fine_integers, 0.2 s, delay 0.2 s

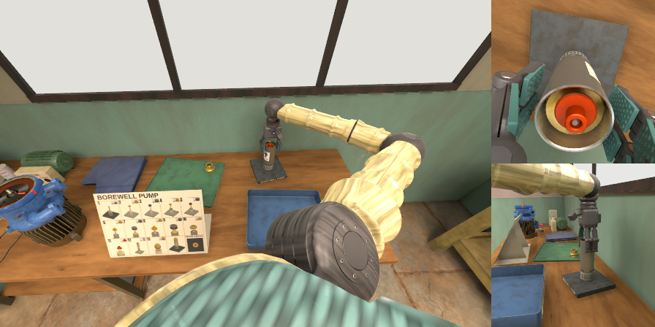R 430 -786 174, 0 0 -100, 75 66 0, 68. Base. Head -55 45. Camera 97 -93 848, 40 -56 -72, -82 -57 -1
42978,-78615,17367,-12929,-28601,11,6812,0,0,0,-9625,7921

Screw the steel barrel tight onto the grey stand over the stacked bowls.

42924,-78510,17383,-13264,-28449,8,5516,-3,-1,-1,-9609,7918
